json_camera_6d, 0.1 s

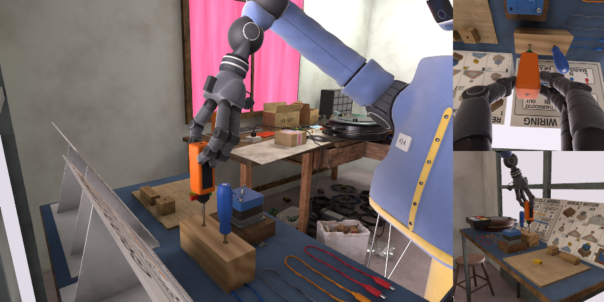R -51 4 603, -35 94 0, 58 21 -79, 36, tips 0 -31 176, 15 28 178, -15 28 178. Base. Camera 401, 0 -97 -26
{"arm": {"position": [-0.051, 0.004, 0.603], "rotation": [0.738, 0.274, 0.617, 0.578, 0.214, -0.787], "gripper": 0.036, "thumb": [0.000, -0.031, 0.176], "index": [0.015, 0.028, 0.178], "middle": [-0.015, 0.028, 0.178]}, "base": [0.000, 0.000, 0.000]}

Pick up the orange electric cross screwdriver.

{"arm": {"position": [-0.051, -0.024, 0.596], "rotation": [0.739, 0.272, 0.617, 0.578, 0.215, -0.787], "gripper": 0.021, "thumb": [0.000, -0.009, 0.169], "index": [0.015, 0.011, 0.172], "middle": [-0.015, 0.009, 0.172]}, "base": [0.000, 0.000, 0.000]}
